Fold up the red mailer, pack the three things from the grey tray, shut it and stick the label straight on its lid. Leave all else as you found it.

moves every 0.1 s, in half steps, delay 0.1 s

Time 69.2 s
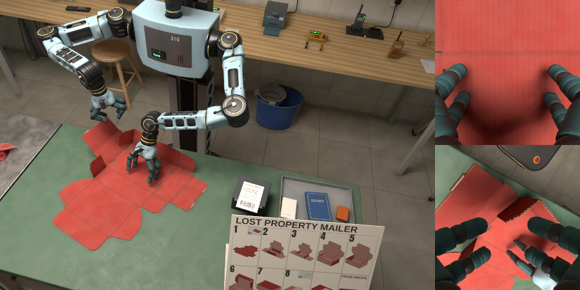C547 R410730494516599497594485532036t519474610i519527611m481526611r481474611e346680548 L441760451478591464415500553090t519553631i519447631m481446631r481554631e527692469

R559518511478422542500
R567524506479424540500 Lm500521502
R581538498481434536500
R594552488483446530500
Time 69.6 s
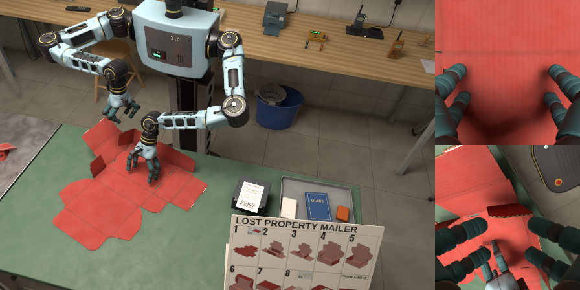C547 R420733495496599487571512570036t519474610i519527611m481526611r481474611e353680535 L441759451478591464415500553090t519553631i519447631m481446631r481554631e527692469

R593558482486466520500
R582554479490482510500
R553538484 Lr500500501
Lm500521501
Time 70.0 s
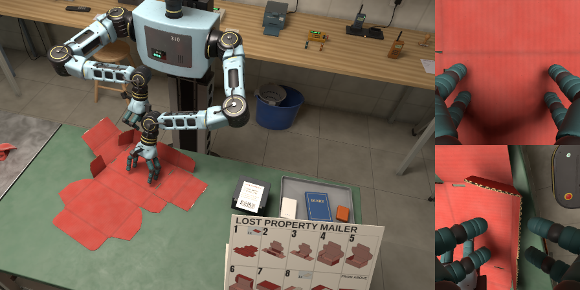C547 R434741493486596476549527583036t519474610i519527611m481526611r481474611e367684520 L441759451478591464415500553090t519553631i519447631m481447631r481554631e527692469

hold
R499502498
Lr500499501
hold
R501516497495500503500 Lr500498501
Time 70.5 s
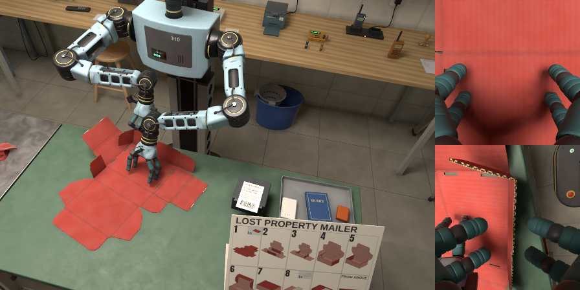C547 R438743492486596475549528583036t519474610i519527611m481526611r481474611e370686518 L441760451477591464415500553090t519553631i519447631m481447631r481554631e527692469

R507546496484502509500
R507570492481504511500t500509499i500490498m500491498r500509498
R500576484t500504499i500495498m500495498r500505498
R493564483t500502499i500499498m500499498r500500498 L503504494m500520502r500497501
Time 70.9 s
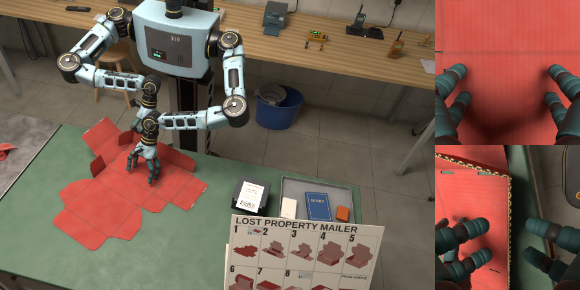C547 R439750491482593469548536580028t519478610i519522611m481522610r481478610e373688517 L441760451477591464415500553090t519553631i519447631m481447631r481554631e527692469

R490544487t500506499i500494499m500494499r500506499 L519470478
Rt500505500i500495500m500495500r500505500 L537434463499506503500
R497508499t500505500i500495500r500505500 L551404453497520499500m500508501r500498500e570438493
Rt500505500i500495500m500495500r500505500 L562396456496540493500t500498500i500502500m500491499r500498499
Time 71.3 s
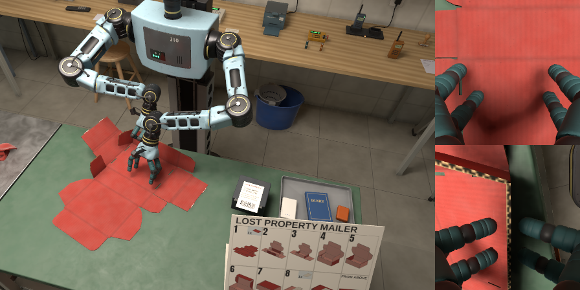C547 R437758488481593467549538579018t519483609i519518609m481517609r481483609e375691517 L444754447477591465416500555090t519553631i519447631m481464633r481552632e531690469

Rt500505500i500495500m500495500r500505500 L564404459493560488500m500486498
R501500502t500505500i500495500m500495500r500505500 L559420462493574483500m500488498
Rt500505500i500495500m500495500r500505500 L556434464492580482500m500493499
R497496499502498499500t500505500i500495500m500495500r500505500 L550444467492582482500t500497501i500504501m500503500r500496501
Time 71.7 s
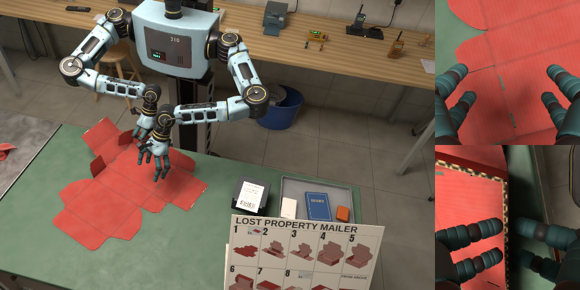C547 R438757488481593467548538579007t519489609i519512609m481512609r481488609e374691517 L455739440472591470438507578086t519551631i519449631m481452631r481550631e543680469

R496486497507498496500t500505500i500495500m500495500r500505500 L548448471490584483500t500490501i500514501m500515500r500486501
R491472492514496492500t500504500i500495500m500495500r500505500 L546454472489584481500t500498500i500503500m500502500r500497500
R483456487523496487500t500502498i500496497m500496497r500503497 L543460471487584482500t500490499i500515499m500514499r500485499e520474507
R477444479530492483500t500506493i500489490m500490491r500509491 L537468468486584483500t500499499i500499499m500496499r500502499e515480506
